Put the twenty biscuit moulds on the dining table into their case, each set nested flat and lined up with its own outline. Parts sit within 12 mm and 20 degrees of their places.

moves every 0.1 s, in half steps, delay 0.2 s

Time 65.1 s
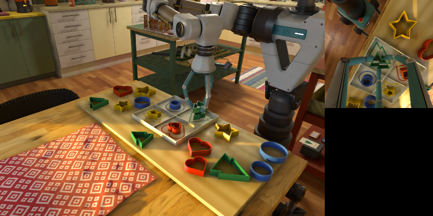C530 R536611443500600500428500431037t500476699i522513699m477513699e493526519

hold
R504506498498502501500
R506516500t500506499i492494497
R506522500498504501500
R504524500498502501500
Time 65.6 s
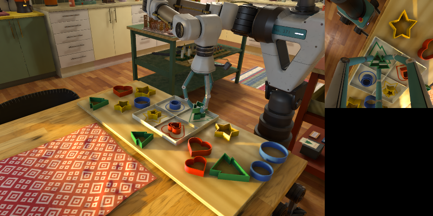C530 R536612442500600499428500431037t500476699i522513699m477513699e493527519

R503526501
R503526501
R503524501
R504516498
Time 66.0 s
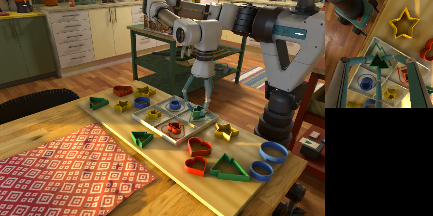C530 R536616443500600499427499432037t500475699i522512699m477513699e493529519

R502508499e502500504
hold
hold
hold
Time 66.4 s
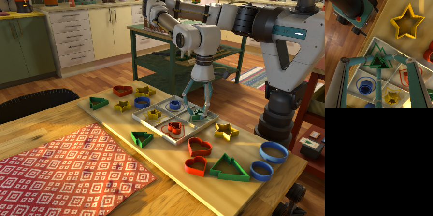C530 R536619443500600499427499432037t500475699i522512699m477513699e493530519

hold
R504500498t500503499i496497499m504498499
Rt500499500i499500500m500500501
Ri501500500m499500500
Rt500498500i501501500m499501500
